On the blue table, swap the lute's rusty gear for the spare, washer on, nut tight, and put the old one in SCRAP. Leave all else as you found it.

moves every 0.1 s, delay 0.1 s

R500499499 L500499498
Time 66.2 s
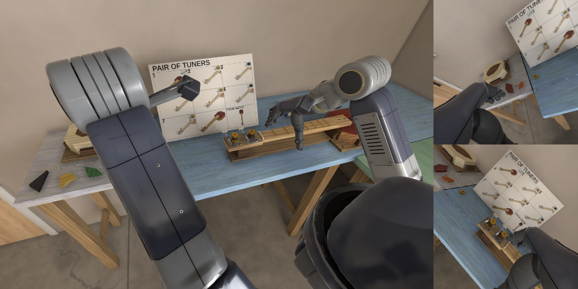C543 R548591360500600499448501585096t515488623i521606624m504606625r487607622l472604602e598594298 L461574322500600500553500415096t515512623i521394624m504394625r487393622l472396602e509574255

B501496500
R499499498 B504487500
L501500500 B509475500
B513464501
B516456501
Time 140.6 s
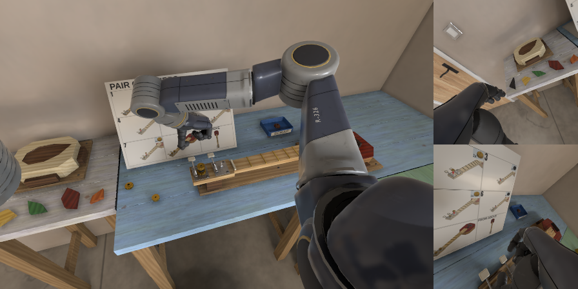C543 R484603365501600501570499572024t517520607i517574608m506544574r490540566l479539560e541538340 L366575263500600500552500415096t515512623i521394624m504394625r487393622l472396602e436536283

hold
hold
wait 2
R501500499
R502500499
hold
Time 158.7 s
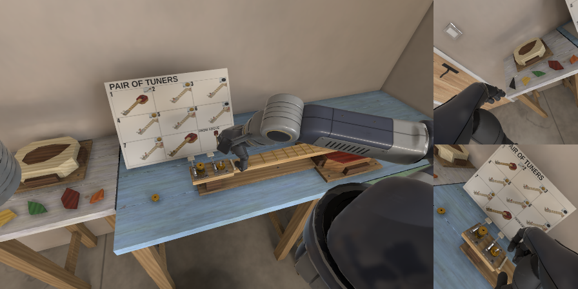C543 R511603347500600500448500585024t516520606i517574608m506543574r490540566l479539560e603554307 L366575263500600500552500415096t515512623i521394624m504394625r487393622l472396602e435536283

hold
hold
Le497506501
Le494514503
Le491521504
hold
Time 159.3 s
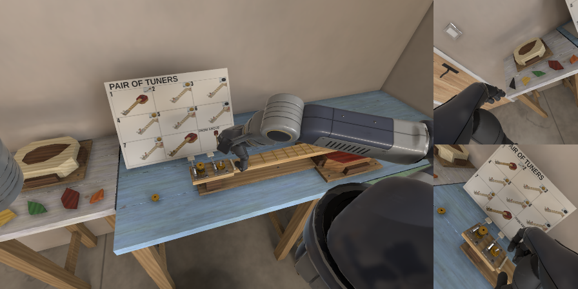C543 R511603347500600500448500585024t516520606i517574608m506543574r490540566l479539560e603554307 L366574263500600500552500415096t515512623i521394624m504394625r487393622l472396602e433541284

Le497507501
hold
hold
hold
B496502500
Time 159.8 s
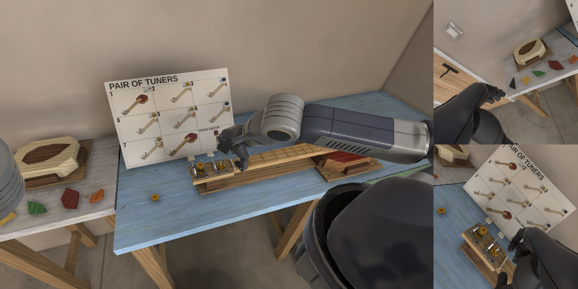C543 R511603347500600500448500585024t516520606i517574608m506543574r490540566l479539560e603554307 L366574263500600500552500415096t515512623i521394624m504394625r487393622l472396602e432543284

B487508500
B475514500
B464520500
B456525500
B450528500
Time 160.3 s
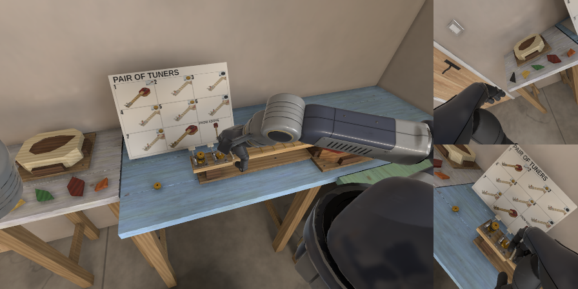C543 R511603346500600500448500585024t516520606i517574608m506543574r490540566l479539560e603553306 L366574262500600500552500415096t515512623i521394624m504394625r487393622l472396602e431542284

B448529500
B449529500
B452527500
B458524500
B467519500
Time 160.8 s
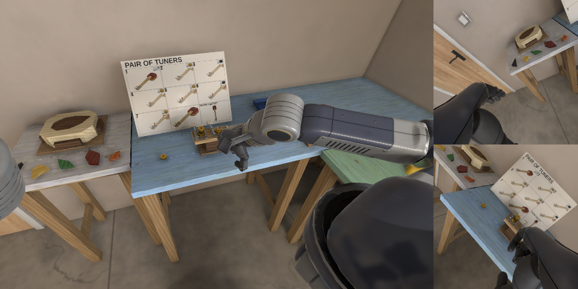C542 R511602347500600501448499585024t516520606i517574608m506543574r490540566l479539560e602554308 L366574264500600500552500415096t515512623i521394624m504394625r487393622l472396602e432543285

B477513500
B488507500
hold
hold
hold
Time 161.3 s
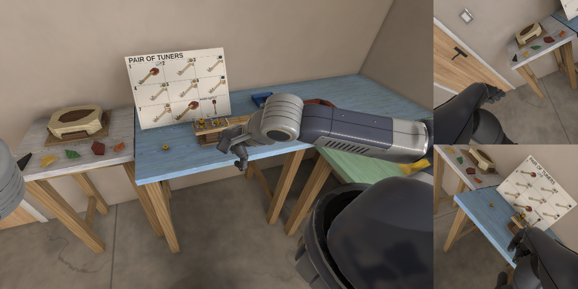C543 R511603347500600500448500585024t516520606i517574608m506543574r490540566l479539560e602554307 L366574263500600500552500415096t515512623i521394624m504394625r487393622l472396602e432543284

hold
hold
hold
hold
hold
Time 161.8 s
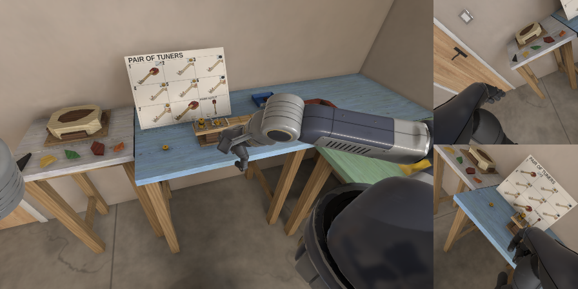C542 R511603347500600500448500585024t516520606i517574608m506543574r490540566l479539560e603554307 L366574263500600500552500415096t515512623i521394624m504394625r487393622l472396602e432543285

hold
R500502498 L500502498
R500506498e500507501 L500507498e500508500
R500511499e499513501 L500512498e500513500
R500515499e499517501 L500515499e500517500
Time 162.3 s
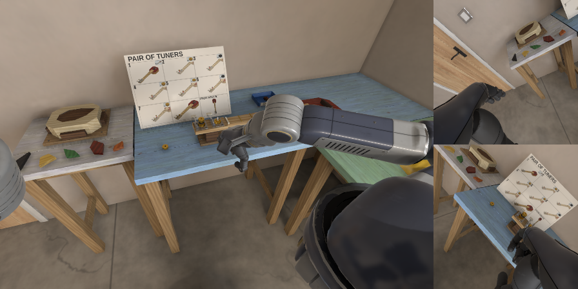C542 R511603347500600500448500585024t516520606i517574608m506543574r490540566l479539560e603554307 L366575263500600500552500415096t515512623i521394624m504394625r487393622l472396602e432543285

R500519499e500519501 L500519499e500520500
R500523499e500522501 L500524499e501523501
R500525499e500524501 L500525499e501523501
R500522499e500522501 L500522499e500522501
R500517499e499518501 L500518498e500519500
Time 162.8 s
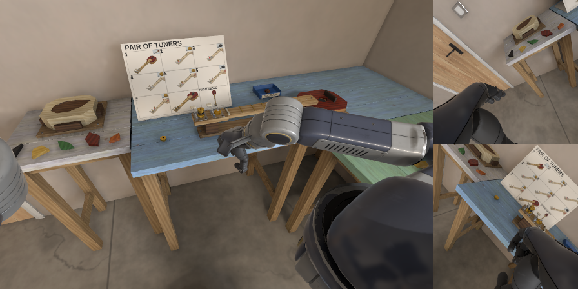C543 R511605347500600500448500585024t516520606i517574608m506543574r490540566l479539560e603555307 L366576263500600500552500415096t515512623i521394624m504394625r487393622l472396602e432544285

R500517498e499518501 L500517498e500519500
R500519498e499520501 L500519499e501520500
R500520499e499521501 L500520499e501521500
R500520500e499521501 L500521499e500522500
R500520499e499521501 L500521499e500522500
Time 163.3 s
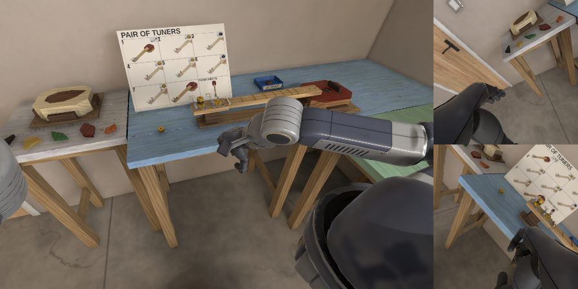C543 R511604347500600500448500585024t516520606i517574608m506543574r490540566l479539560e603554307 L366576263500600500552500415096t515512623i521394624m504394625r487393622l472396602e432544285

R500521499e500522501 L500521499e500522500
R500521499e500522501 L500521498e500522500
R500521499e500522501 L500521498e500522500
R500521499e500521501 L500521499e500522500
R500520499e500521501 L500521499e501521500
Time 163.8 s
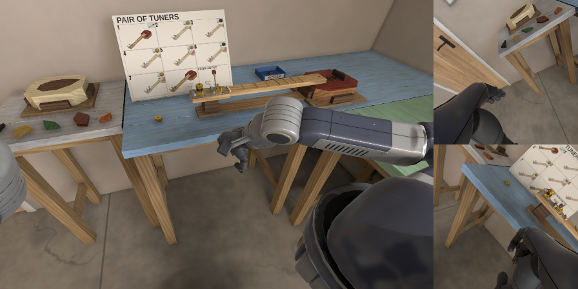C543 R511604347500600500448500585024t516520606i517574608m506543574r490540566l479539560e603555307 L366576263500600500552500415096t515512623i521394624m504394625r487393622l472396602e432544285

R500521499e500522501 L500522499e501522500
R500520499e500521501 L500521499e500522500
R500520499e500521501 L500520499e500522500
R500521499e500522501 L500521499e500522500
R500521499e500522501 L500522499e500522500
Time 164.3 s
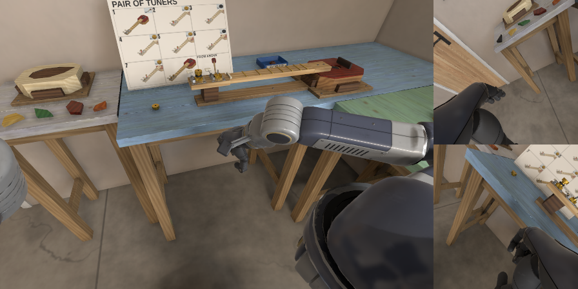C543 R511604347500600500448500585024t516520606i517574608m506543574r490540566l479539560e603555307 L366576263500600500552500415096t515512623i521394624m504394625r487393622l472396602e432544285

R500519499e500520501 L500520499e500521500
R500518499e500519501 L500519499e500520500
R500517499e500518501 L500517499e500518500
R500513499e499515501 L500513499e500516500
R500509499e499511500 L500509499e500512499
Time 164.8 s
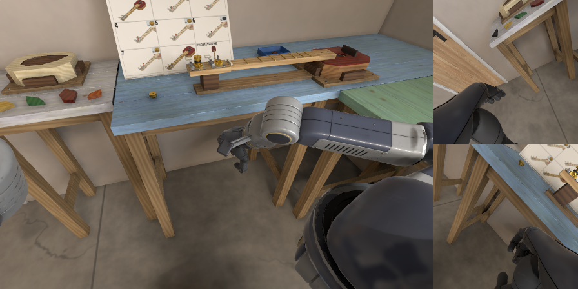C543 R511604347500600500448500585024t516520606i517574608m506543574r490540566l479539560e603554307 L366575263500600500552500415096t515512623i521394624m504394625r487393622l472396602e432544285

hold
hold
hold
hold
L500501499
hold
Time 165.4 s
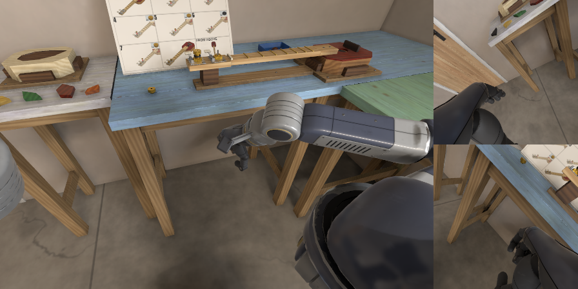C543 R511602347500600500448500585024t516520606i517574608m506543574r490540566l479539560e603553307 L366574263500600500552500415096t515512623i521394624m504394625r487393622l472396602e432542285

R500502499 L500502499
R500505499e500507501 L500506499e500506500
R500510499e500511501 L500510499e500511500
R500514499e500515501 L500514499e500516500
R500518499e500519501 L500518499e500519500
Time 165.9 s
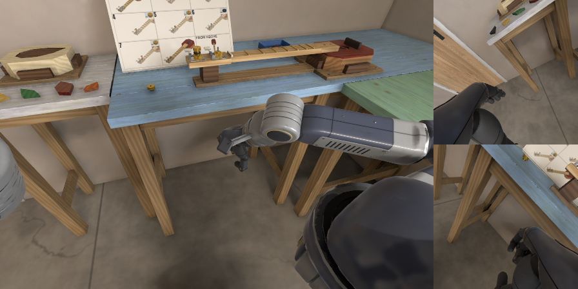C543 R511603347500600500448500585024t516520606i517574608m506543574r490540566l479539560e603554307 L366574263500600500552500415096t515512623i521394624m504394625r487393622l472396602e432543285

R500522499e500522501 L500523499e500522501
R500522499e500520501 L500522499e500521501
R500519499e499518501 L500519499e500519500
R500519499e499520501 L500520499e501520500
R500519499e499521501 L500520499e500521500
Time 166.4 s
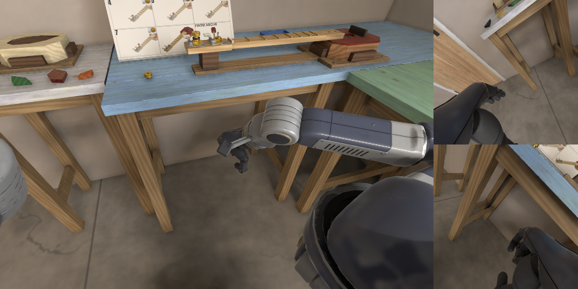C543 R511604347500600500448500585024t516520606i517574608m506543574r490540566l479539560e603555307 L366576263500600500552500415096t515512623i521394624m504394625r487393622l472396602e432544285

R500519500e500520501 L500520499e500520500
R500518499e500519501 L500519499e500519500
R500518499e500518501 L500518499e500519500
R500517499e500518501 L500517499e500518500
R500517500e500518501 L500517499e500518500
